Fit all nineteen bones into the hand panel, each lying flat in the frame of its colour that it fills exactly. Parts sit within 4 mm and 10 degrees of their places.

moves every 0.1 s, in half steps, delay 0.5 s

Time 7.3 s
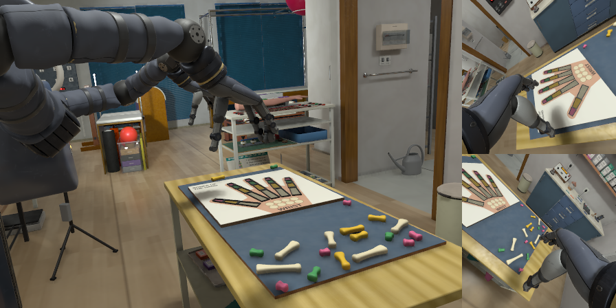C513 R500540433500600500586500551096t515488623i521606624m504606625r487607622l472604602e423491364 L477544553500600500414500449096t515512623i521394624m504394625r487393622l472396602e400520595

hold
B500500494
B500500480
R499500498 B500500461
L501498496 B500500448
R500500494 L500498494 B500500443
R499500496 B500500446
B500500456
R499498504 B500500474
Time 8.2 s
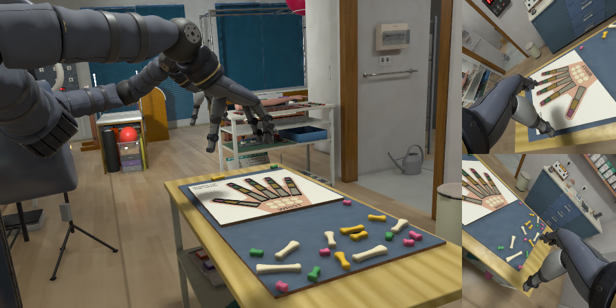C513 R498540426500600500589500546096t515488623i521606624m504606625r487607622l472604602e416491361 L481544546500600500411500454096t515512623i521394624m504394625r487393622l472396602e407520593

B503500492
R502500506 L500502506 B513500501
L502502506 B528500501
B542500500
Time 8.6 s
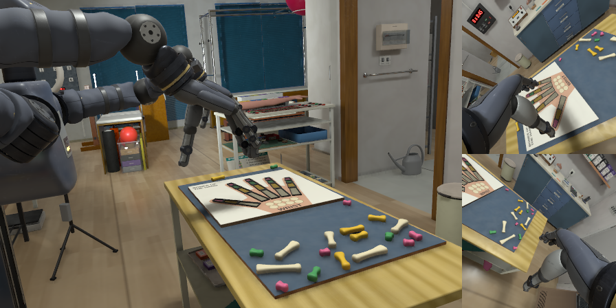C513 R487541403500600500595500531096t515488623i521606624m504606625r487607622l472604602e397491353 L491544525500600500405500469096t515512623i521394624m504394625r487393622l472396602e426520583

B551500500
B552500500
B548500500
B537500499
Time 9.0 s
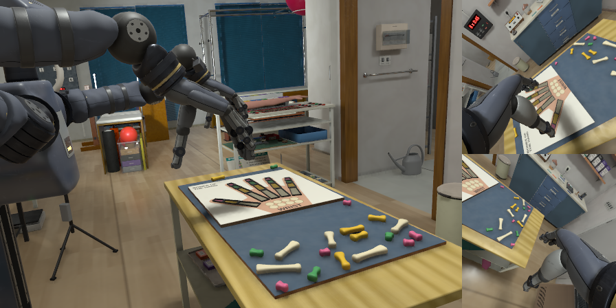C513 R491540403501600500596499529096t515488623i521606624m504606625r487607622l472604602e401491354 L496543525501600500404501470096t515512623i521394624m504394625r487393622l472396602e433520584

B522500499
B508500497
B500500488
B498500473
